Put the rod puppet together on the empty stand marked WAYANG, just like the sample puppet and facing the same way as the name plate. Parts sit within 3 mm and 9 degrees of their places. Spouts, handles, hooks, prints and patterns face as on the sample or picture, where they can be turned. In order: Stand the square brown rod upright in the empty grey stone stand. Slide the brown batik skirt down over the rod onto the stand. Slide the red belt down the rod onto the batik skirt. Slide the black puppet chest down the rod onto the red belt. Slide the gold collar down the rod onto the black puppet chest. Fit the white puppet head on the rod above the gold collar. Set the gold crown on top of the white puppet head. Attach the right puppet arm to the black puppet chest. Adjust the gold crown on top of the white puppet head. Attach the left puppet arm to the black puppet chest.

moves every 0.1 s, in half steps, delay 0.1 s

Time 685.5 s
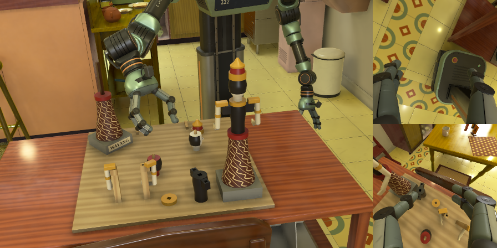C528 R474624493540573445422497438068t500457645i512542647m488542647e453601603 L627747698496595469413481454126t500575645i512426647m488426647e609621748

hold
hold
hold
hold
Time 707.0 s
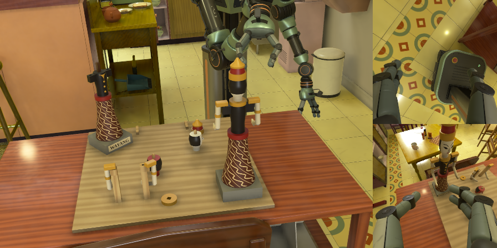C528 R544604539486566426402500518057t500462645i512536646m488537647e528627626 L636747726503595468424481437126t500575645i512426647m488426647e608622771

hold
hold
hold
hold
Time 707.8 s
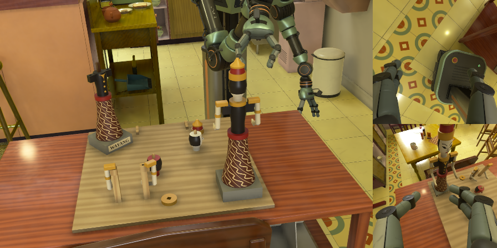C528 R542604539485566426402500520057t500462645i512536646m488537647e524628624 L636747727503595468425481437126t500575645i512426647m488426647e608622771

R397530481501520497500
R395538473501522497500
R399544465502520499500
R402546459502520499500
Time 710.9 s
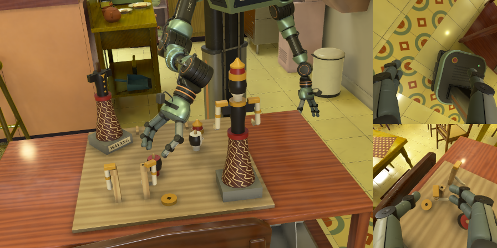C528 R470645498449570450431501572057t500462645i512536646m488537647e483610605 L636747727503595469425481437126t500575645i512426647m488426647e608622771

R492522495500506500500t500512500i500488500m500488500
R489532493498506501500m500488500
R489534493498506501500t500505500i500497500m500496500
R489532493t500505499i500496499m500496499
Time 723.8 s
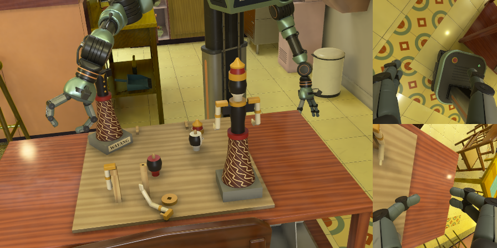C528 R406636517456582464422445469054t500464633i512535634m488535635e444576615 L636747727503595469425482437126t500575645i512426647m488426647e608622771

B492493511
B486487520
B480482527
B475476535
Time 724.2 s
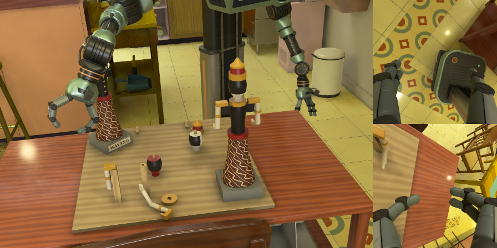C528 R408635513457582463423445467054t500464633i512535634m488535635e443576613 L632747730504595469427481435126t500575645i512426647m488426647e603622774

B470471543
B465466550
B461462556
B458458561
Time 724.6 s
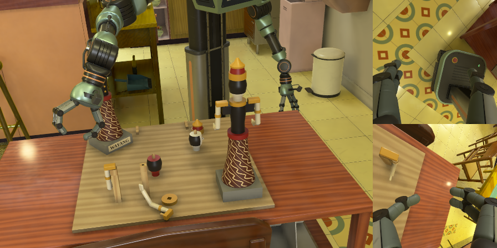C528 R414635504461582459427445460054t500464633i512535634m488535635e439576606 L616747742507595469433481428126t500575645i512426647m488426647e578621784

B455454567
B452451571
B450449574
B448447577
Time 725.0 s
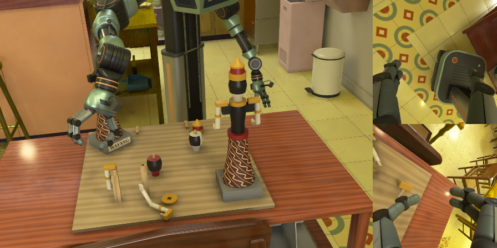C528 R428635489469582453435445448054t500464633i512535634m488535635e434576592 L584747759512595471447481417126t500575645i512426647m488426647e539622794

B447446578
B447446578
B448446577
B448447577
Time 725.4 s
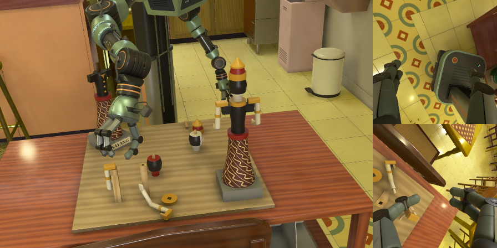C528 R451635472481582447450445433054t500464633i512535634m488535635e432576576 L537747772519595475469481407126t500575645i512426647m488426647e489622795

B448447577
B451450573
B454453568
B456456565
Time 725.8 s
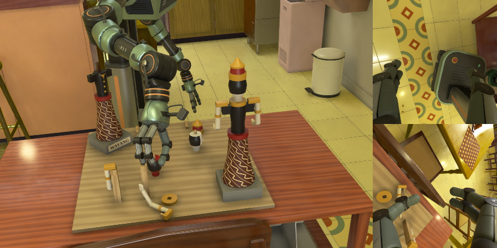C528 R472636464492582444463445425054t500464633i512535634m488535635e433576560 L498747774524595479488481403126t500575645i512426647m488426647e443622786

B459460560
B464465552
B468469546
B473473540
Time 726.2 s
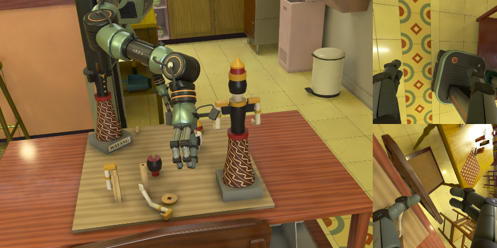C528 R492636459502582443477445419054t500464633i512535634m488535635e437576548 L463747769527595484505482402126t500575645i512426647m488426647e408622772

B478479531
B484485523
B489491515
hold
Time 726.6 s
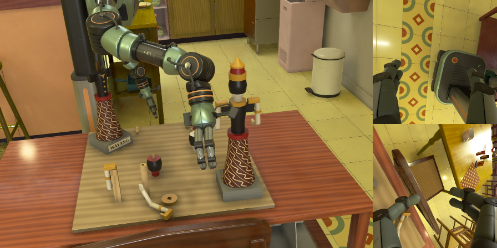C528 R504636457508582444486445417054t500464633i512535634m488535635e440576541 L443747763529595487515482403126t500575645i512426647m488426647e389622762

hold
hold
hold
hold
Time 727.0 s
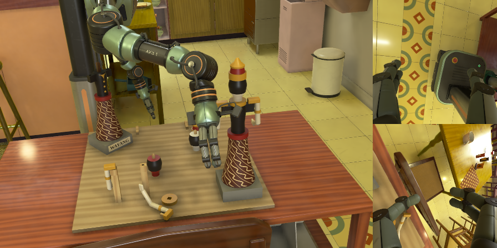C528 R507635458509582444487445417054t500464633i512535634m488535635e440576540 L440747763529595487517481403126t500575645i512426647m488426647e387622761

hold
hold
hold
hold
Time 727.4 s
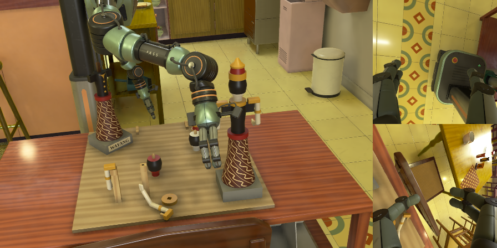C528 R507636458509582444487445417054t500464633i512535634m488535635e441576540 L440747762529595487517482403126t500575645i512426647m488426647e387622760

R494502506503492505500
R486510508506486510500
R479520512508478514500
R475526517510472517500
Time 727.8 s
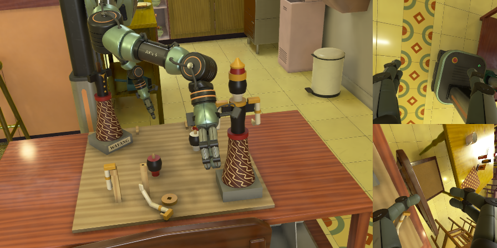C528 R506637459509584446493447416054t500464633i512535634m488535635e440576540 L440747762529595487517481403126t500575645i512426647m488426647e387622760

R472532524514468519500
R471538529516468518500
R470542532518470517500
R468546536519468516500
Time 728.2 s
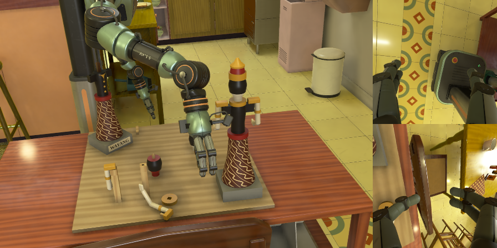C528 R501644463508589456517455412054t500464633i512535634m488535635e438572539 L440747762529595487517482403126t500575645i512426647m488426647e387622760

R464550541521470515500
R459552544521470515500
R455556549523472514500
R452558552523472512500
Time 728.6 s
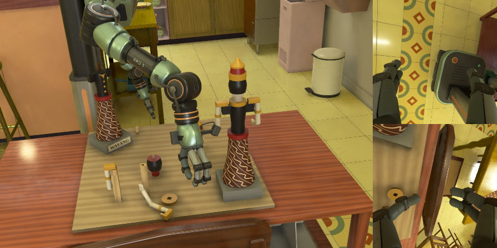C528 R495654470506595469538469413054t500464633i512535634m488535635e436570539 L440747762529595487517482403126t500575645i512426647m488426647e387622760

R444564558526472512500
R441560557525474511500
R444554555526476508500
R453540545522480505500
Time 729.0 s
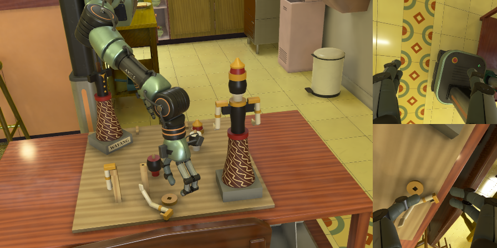C528 R484667481502599486557487419054t500464633i512535634m488535635e433572539 L440747762529595487517481403126t500575645i512426647m488426647e387622760

R468524531514486503500
R481510519507490503500
R494500509503494501500
hold
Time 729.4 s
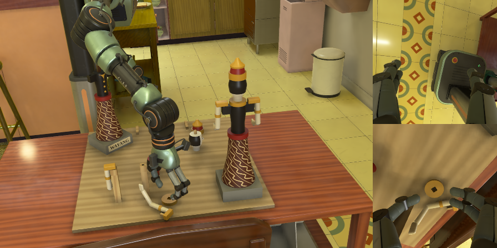C528 R476675489500600499568499427054t500464633i512535634m488535635e431573539 L440747762529595487517482403126t500575645i512426647m488426647e387622760

hold
hold
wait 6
R500498504
hold
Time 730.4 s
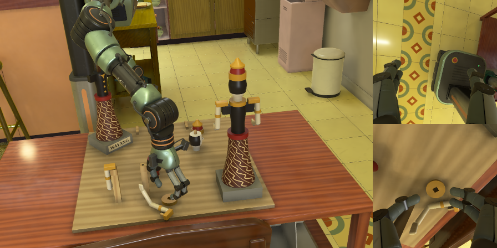C528 R476675489500600500568500427054t500464633i512535634m488535635e431573539 L440747762529595487517481403126t500575645i512426647m488426647e387622760

R501498502
hold
hold
R500506500
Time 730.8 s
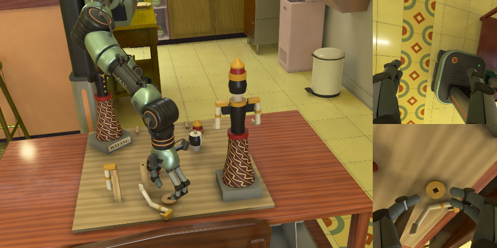C528 R476675489500600500568500427054t500464633i512535634m488535635e431573539 L440747762529595487517481403126t500575645i512426647m488426647e387622760

R501516502
R502526503
R501528502
R501526502
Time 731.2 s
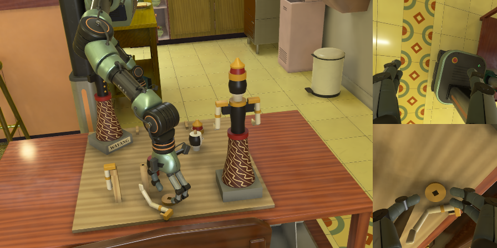C528 R476679489500600500568500427054t500464633i512535634m488535635e430580541 L440747762529595487517481403126t500575645i512426647m488426647e387622760

R501520502
R501510502
hold
hold
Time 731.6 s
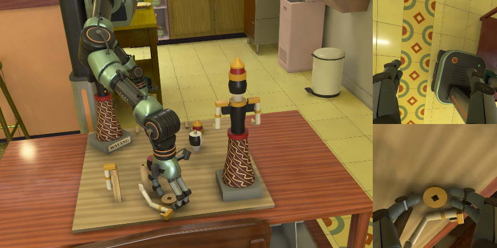C528 R476682489500600500568500427054t500464633i512535634m488535635e431587543 L440747762529595487517481403126t500575645i512426647m488426647e387622760

R499502503t500503498i500496496m500496496
R499506503t500505496i500495496m500495496
R501506502
R501506502t500501501i500501500m500501500
Rt500503500i500498499m500498499
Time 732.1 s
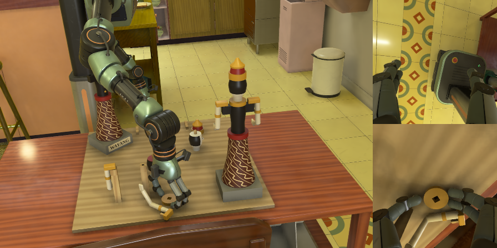C528 R476683490500600500568500427047t500467630i512531631m488531631e431588544 L440747762529595487517481403126t500575645i512426647m488426647e387622760

Rt500506499i500495499m500495499
R500502500t500507498i500493498m500494498
Rt500506498m500494499
Rt500501500i500498500m500497500
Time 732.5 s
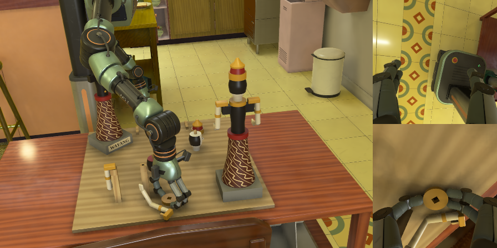C528 R476684490500600500568500427039t500471629i512528630m488528630e431589544 L440747762529595487517481403126t500575645i512426647m488426647e387622760

Rt500499501i500500501m500499501
Rt500502499i500498500m500498500
Rt500505498i500495499m500495499
Rt500507497i500494498m500494498
Rt500508497i500493498m500493498
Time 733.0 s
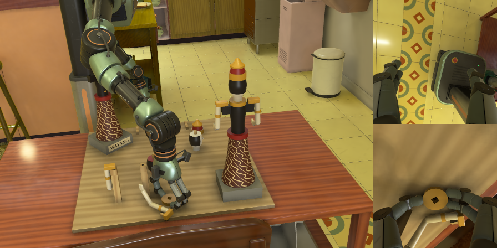C528 R476684489500600500568500427037t500472629i512526630m488526630e431589544 L440747762529595487517481403126t500575645i512426647m488426647e387622760

Rt500508498
hold
Rt500507498
hold
R499498503
R505486504
R513472506
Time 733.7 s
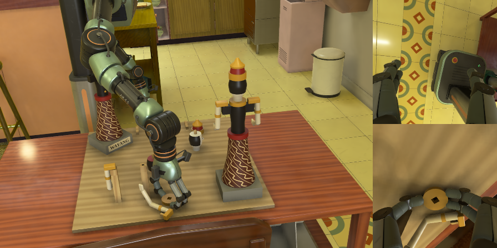C528 R476684489500600500568500427036t500473629i512526630m488526630e431589544 L440747762529595487517481403126t500575645i512426647m488426647e387622760

R520458506
R524450509
R524448509
R522450510
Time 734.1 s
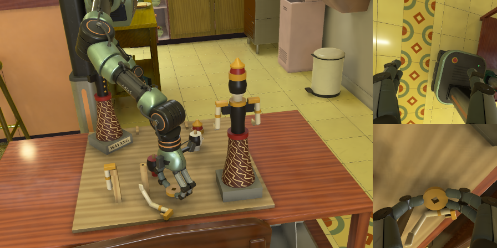C528 R480676491500600500568500427036t500473629i512526630m488526630e431581541 L440747762529595487517482403126t500575645i512426647m488426647e387622760

R520456509
R516466507
R510480505
hold
